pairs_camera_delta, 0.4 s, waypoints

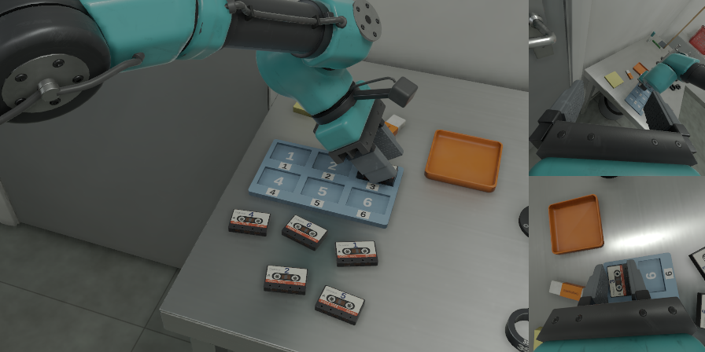R 160 -19 883, 63 68 37, -34 68 -65, 32. L -149 -287 858, 93 12 35, 24 51 -83, 94. Camera 1453, -2 -70 -71

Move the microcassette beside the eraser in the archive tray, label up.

R: position x=+0 y=+2 z=+2 grip=-5
